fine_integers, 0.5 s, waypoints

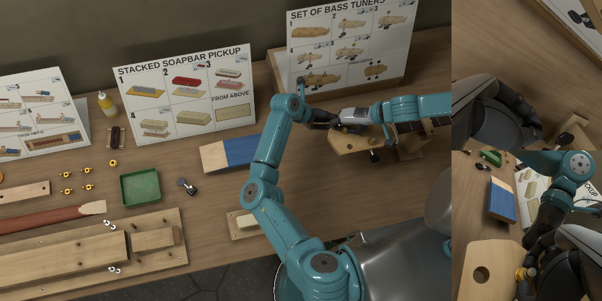R 461 -16 152, 1 1 -100, 57 82 2, 7, tips 16 31 107, 21 61 109, 6 44 65. L 506 -15 133, -23 -97 -11, 0 -11 99, 0, tips 15 -39 124, 24 -54 125, 6 -54 126. Base. Camera 51 449 1273, 35 -8 -93, -22 -98 0
46127,-1564,15177,9318,29950,263,660,1599,3090,10682,2122,6108,10896,644,4391,6501,50642,-1516,13257,16746,-1761,-1945,0,1534,-3920,12436,2408,-5390,12533,581,-5439,12560,0,0,0

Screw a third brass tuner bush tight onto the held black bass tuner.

45905,-1677,14961,22217,22070,115,0,1913,4340,9932,2118,4503,9889,645,4442,6446,50686,-1500,13219,16763,-1739,-1952,0,1833,-5415,11841,2183,-4703,12240,531,-4335,11959,-1,-2,0
